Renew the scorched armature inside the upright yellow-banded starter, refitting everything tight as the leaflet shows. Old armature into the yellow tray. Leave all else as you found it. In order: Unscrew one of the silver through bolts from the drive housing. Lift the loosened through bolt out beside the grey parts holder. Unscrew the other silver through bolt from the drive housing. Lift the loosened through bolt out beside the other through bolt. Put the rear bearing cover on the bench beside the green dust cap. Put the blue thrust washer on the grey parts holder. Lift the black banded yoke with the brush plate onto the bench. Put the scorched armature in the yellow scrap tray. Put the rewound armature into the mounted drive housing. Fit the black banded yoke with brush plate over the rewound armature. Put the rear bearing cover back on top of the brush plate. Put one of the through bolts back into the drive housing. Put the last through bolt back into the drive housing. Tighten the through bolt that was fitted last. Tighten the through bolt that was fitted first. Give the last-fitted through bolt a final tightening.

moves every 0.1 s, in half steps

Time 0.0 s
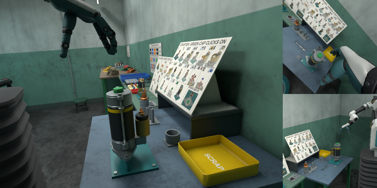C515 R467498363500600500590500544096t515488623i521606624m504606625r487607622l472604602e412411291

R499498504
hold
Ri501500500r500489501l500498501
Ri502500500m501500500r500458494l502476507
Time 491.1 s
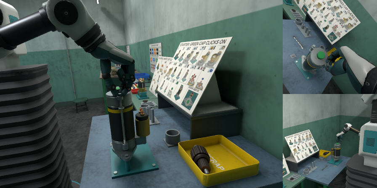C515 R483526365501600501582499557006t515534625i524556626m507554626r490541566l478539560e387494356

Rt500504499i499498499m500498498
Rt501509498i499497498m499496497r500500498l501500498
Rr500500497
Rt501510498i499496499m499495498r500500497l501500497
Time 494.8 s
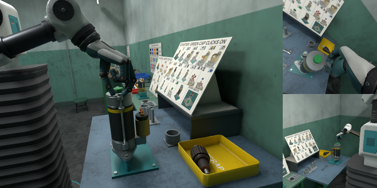C515 R483526365499600499598501518016t515531624i524563625m506562625r490540566l479539559e382498356

R502494501501428498500
R500500500501448498500
R499504502501470498500
R499502502501486498500
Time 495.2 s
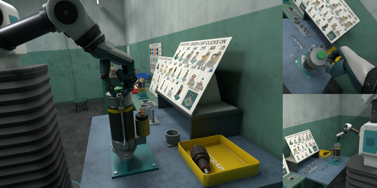C515 R483526365500600500584500554016t515531624i524562625m506562625r490540566l479539560e386494356

R497500503500496500500
Ri500500501
hold
R497500500
hold
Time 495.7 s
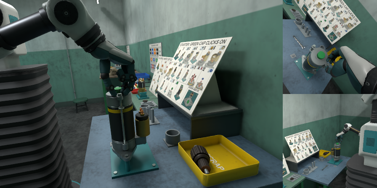C515 R483526365501600500582499557016t515531624i524561626m506562625r490540566l479539560e386494356

Ri500501500
hold
Rt500504500i500495500m500495500
hold
R497502500i500494500m500495500
Rt500503500i500493499m500495500
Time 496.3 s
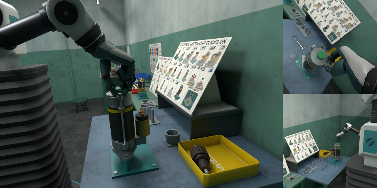C515 R483526365501600500582499557008t515534624i524558626m506557625r490540566l479539560e386494356

Rt500503500i500493499m500495500
Rt500504501i500494500m500495500
Rt500503499i499499499m500498498r500500499
Rt500506497i499499498m500497497r500500497l500501498
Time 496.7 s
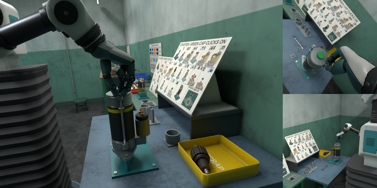C515 R483526365501600500582499557002t515536625i524552626m507554626r490540566l479539560e387494356

Rl500500497
Rt501510498i499495499m499492498r500500497
Rt501510498i499494499r500500497l500500498
Rt501511497i499494499m499491497r500500497l501501498
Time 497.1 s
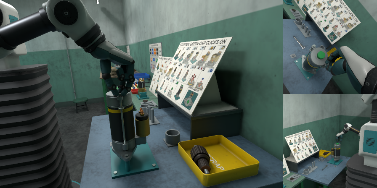C515 R483526365501600500582499557001t515537624i524552625m506554626r490540563l479539557e386494356

R497502500499508502500t501513496r500500497l501501498
R497502500499524502500
R497504500499544502500t502515495i498495498m500491495r500501497l500500498
R497504500499566502500
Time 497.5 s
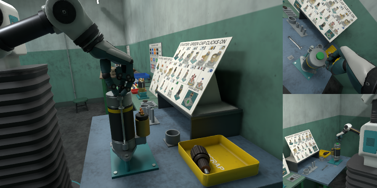C515 R483526365501600500590500543000t514538624i524551625m506555626r490540560l479540554e384495355

R497504500500580500500t503514495m499490495r500501498l500500498
R497504503500576500500
R499504502500562500500t505513496r500501498l500501499
R499504502500538500500
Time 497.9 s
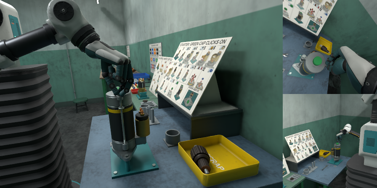C515 R483526365501600500600499494000t512540623i523549624m506556627r490542557l479540552e382502359

R499504502499518502500t506508498i500499500m499488494r499501499l500501499
Rt506504499i500501501m500489495r499500501l500500501
Rt506504499m500494497r500500502
Rt502504499i499499499m500499500
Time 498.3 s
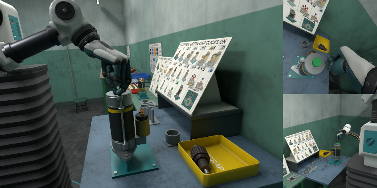C515 R483525365501600499599499487000t515540624i523549625m506549624r490542558l478541552e383503361

R502504501502500501500t501502499i500501499m500501500r500500502l501500502
R502498501502498501500t501497500i501507500m501507501r500500503l500500502
R500498500500480500500t501492501i501510501m501512502r500499504l501498505
R500498503500456500500t500491501i502512501m501512502r500500504
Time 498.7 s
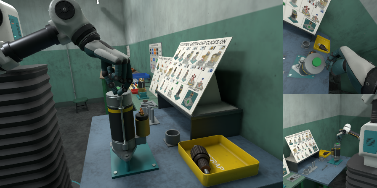C515 R483525365500600500600500493002t515537624i524555625m506555624r490542561l478540555e382502359

R499498502500450500500i500510501m500509501l500499504
R499494502500458497500t500498500i499505500m500503500r500500502l500500502
R499494502500452497500i499501500
R497494503500438500500i500499500r500499501
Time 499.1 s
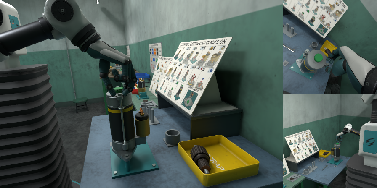C515 R483526365500600500596500528017t515531624i524564625m506563625r490541564l478539559e382496355

R500496503500442500500r500499501
R500504503500462500500i500499500
R500506503500480500500r500499501
R499502502500492500500r500500501
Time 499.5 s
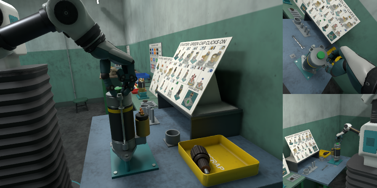C515 R483526365501600500583499556016t515531624i524562625m506563625r490540566l479539559e386494356

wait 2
Ri500501500
R496500502
hold
Ri500501501
Rt500502500i500500501m500497500
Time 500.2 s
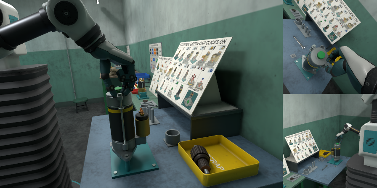C515 R483526365501600500582499557016t515531624i523562625m506563625r490540566l479539559e386494356

Rt500504500i500496500m500495500
R497502500t500504500i500495500m500495500
Rt500504500i500494500m500495500
Rt500504500i500494500m500495500
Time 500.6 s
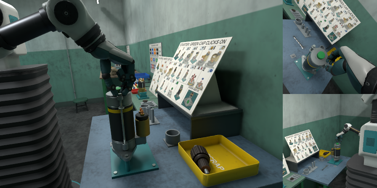C515 R483526365501600501582499557008t515535624i524558626m506557625r490540566l479539559e387494356

Rt500499500i500493500m500495500
Rt500502499i500497499m500499499
Rt500507498i499497498m500497498r500500499l500500499
Rt501513496i499495497m499495497r500500497l501500497
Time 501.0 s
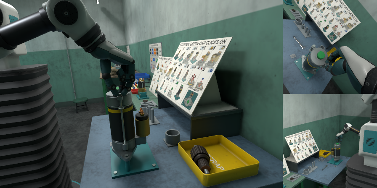C515 R483526365501600501582499557004t515535624i524554626m507555625r490540566l479539559e387494356

Rt501515495i499494497m499493496
Rr500500497l501501497
Rr500500497
Rt501512496r500500497l500500498
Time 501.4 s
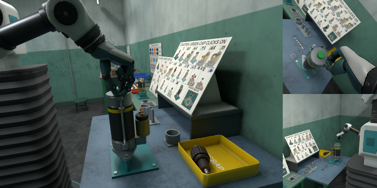C515 R483526365501600500582499557001t516538624i524553624m506555625r490540562l479540556e386494356

Rr500500497l500500498
hold
R496500502499514502500r500501497l500501498
R497500503499534502500
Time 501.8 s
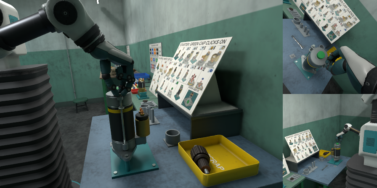C515 R483526365500600500586500551001t515538624i524553624m506555625r490541558l479540553e386494356

R497500503500556500500
R497500503500574500500i498496499m500492497r499501498l500501499
R497502503500588500500
R499502504500596500500
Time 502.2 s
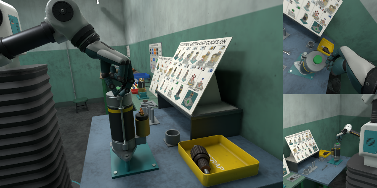C515 R483526365501600500600499500000t513539623i523552624m506556626r490542556l478542551e381499357

R500504503500600500500m499492496r500502499l500500499
R500504500502604501500
R500506500500608503500t504508498m500494497r500501500
R499508502499604502500t503506498m500496498
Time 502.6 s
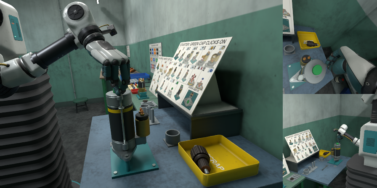C515 R483525365501600501574500433000t513544622i523550624m506553624r490543556l478541551e391513377

R497508503499598502500t503508497i499497499m500495498
R497508503499578502500
R497508503499552502500
R497508503499526502500
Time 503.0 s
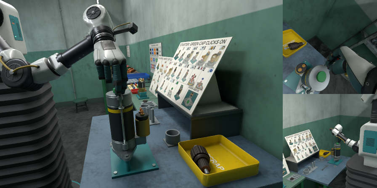C515 R483525365501600500537500407000t513544622i522549624m506553625r490543556l478541551e402513393

hold
hold
R499496502500500500500
hold
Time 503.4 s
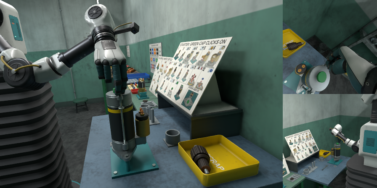C515 R483525365500600500534500406000t513543622i522550624m506554625r490543556l478541551e403513394

hold
hold
R497496503500500500500
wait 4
R497498503t503507498i500498499m500495497l500500501
R497504503500502500500t503500500i501504501m500500499r500499502l500500503
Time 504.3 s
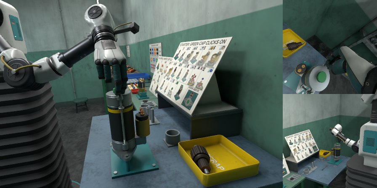C515 R483525365500600500534500406000t513543622i523550624m506553625r490543556l478541551e403513394

R497508503t502491502i501510502m500506500r500498506l501498507
R497508503t501488502i502512501m500509500r500498509l501498504
Rt502486503i500509501l500499502
Rt502484503i500504500r500499503l500500502
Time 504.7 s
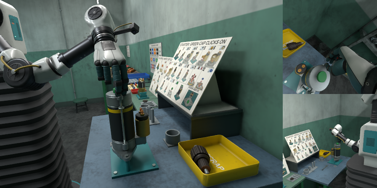C515 R483526365500600500533500406013t515534624i524562626m506562625r490541565l478539556e403513394

Rt502487502r500500501
Rt501493501r500500501
Rl501500501
Rl501500501
R497492503t500496501
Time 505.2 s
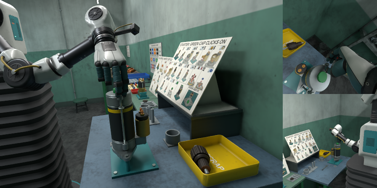C515 R483526365500600500533500406018t516530624i524563625m507563625r490540566l479539559e403513394

R497478503t500497502
R497466503t500500501
R497460500t500504500
R497468500
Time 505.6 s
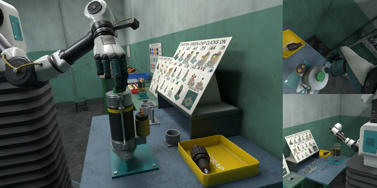C515 R483521365500600500533500406020t516528625i524563625m507563625r490540566l479540559e405512394

R496482502t499503499
hold
R499496502
hold
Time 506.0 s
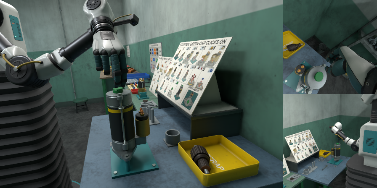C515 R483519365500600500533500406017t515531625i524563625m507563625r490540566l479540559e405511394

R498492499498498499500t500489500i500511500m500511500
R500482494498492499500t500483500i500517500m500517500
R500472484500484500500
R502462476500476500500
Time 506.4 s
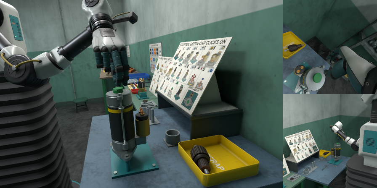C515 R484517364500600500539500408046t515517625i524578626m507578625r490540566l479540559e405510392

R503454469500470500500
R503450469500468500500
R503450469500468500500
R504454471501472498500
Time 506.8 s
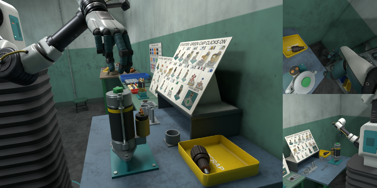C515 R485508357500600500558500419050t515514624i524580625m507580625r490540566l479540559e404505382

R504458474501476498500
R503468481498480499500
R499478489498486499500
R498488496
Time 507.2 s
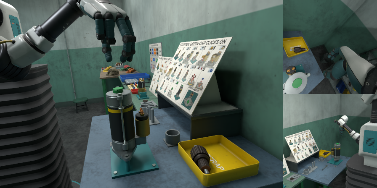C515 R486501352500600500570500428050t515514624i524580625m507580625r490540566l479540559e403500375

hold
hold
hold
hold
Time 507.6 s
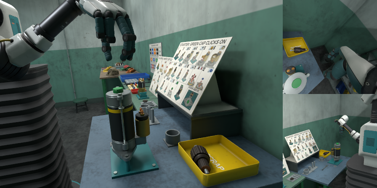C515 R486501352500600500570500429050t515514624i524580625m507580625r490540566l479540559e403500374

hold
hold
hold
R497496503
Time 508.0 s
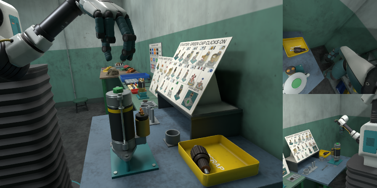C515 R486501352500600500570500428050t515514624i524580625m507580625r490540566l479540559e403500374

done
